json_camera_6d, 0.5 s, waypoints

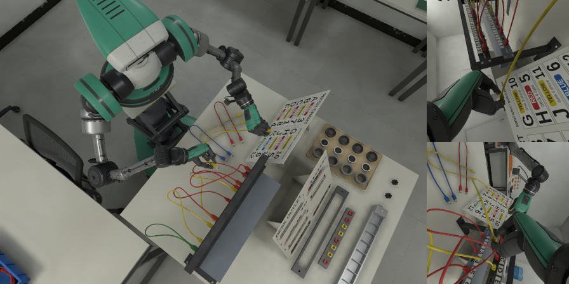R -3 84 1063, 64 60 47, 52 -80 30, 3, tips 16 33 124, 16 56 125, 7 45 63, -10 42 56, -22 42 51. L 223 -47 1118, 84 36 41, 23 -91 35, 3, tips 16 -33 124, 16 -58 125, 7 -45 62, -10 -43 56, -22 -41 51. Base. Camera 1310, 0 -36 -93
{"right": {"position": [-0.003, 0.084, 1.063], "rotation": [-0.558, -0.052, 0.828, 0.524, -0.796, 0.302], "gripper": 0.003, "thumb": [0.016, 0.033, 0.124], "index": [0.016, 0.056, 0.125], "middle": [0.007, 0.045, 0.063], "ring": [-0.010, 0.042, 0.056], "little": [-0.022, 0.042, 0.051]}, "left": {"position": [0.223, -0.047, 1.118], "rotation": [-0.498, 0.196, 0.845, 0.227, -0.911, 0.345], "gripper": 0.003, "thumb": [0.016, -0.033, 0.124], "index": [0.016, -0.058, 0.125], "middle": [0.007, -0.045, 0.062], "ring": [-0.010, -0.043, 0.056], "little": [-0.022, -0.041, 0.051]}, "base": [0.000, 0.000, 0.000]}

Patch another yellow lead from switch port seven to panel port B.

{"right": {"position": [-0.002, 0.083, 1.063], "rotation": [-0.560, -0.058, 0.826, 0.529, -0.793, 0.303], "gripper": 0.000, "thumb": [0.018, 0.051, 0.118], "index": [0.019, 0.040, 0.119], "middle": [0.007, 0.045, 0.063], "ring": [-0.010, 0.043, 0.055], "little": [-0.021, 0.042, 0.051]}, "left": {"position": [0.224, -0.048, 1.119], "rotation": [-0.499, 0.197, 0.844, 0.227, -0.910, 0.346], "gripper": 0.000, "thumb": [0.016, -0.043, 0.122], "index": [0.018, -0.049, 0.123], "middle": [0.007, -0.045, 0.063], "ring": [-0.010, -0.043, 0.056], "little": [-0.022, -0.041, 0.050]}, "base": [0.014, -0.043, -0.001]}
